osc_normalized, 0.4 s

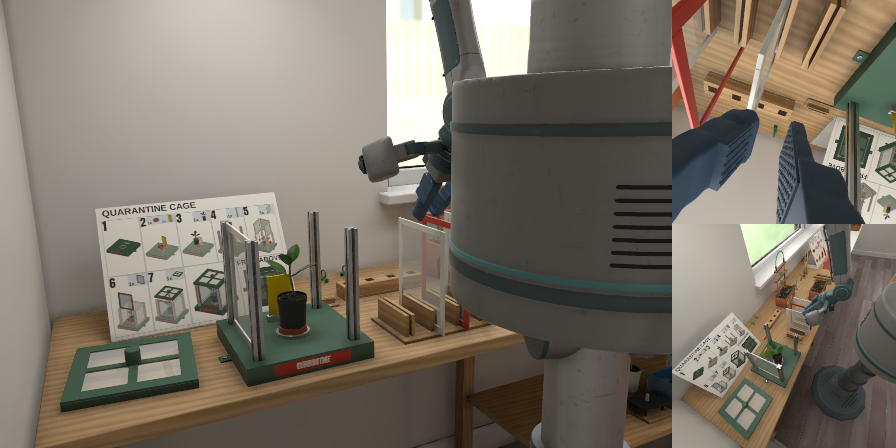R 429 153 266, 56 27 -79, -46 89 -3, 20. Base. Camera -646 294 477, 98 3 -21, 2 -100 -3

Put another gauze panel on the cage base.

[0.037, -0.114, -0.018, 0.041, 0.000, -0.045, 0.56, 0.000, 0.000, 0.000]
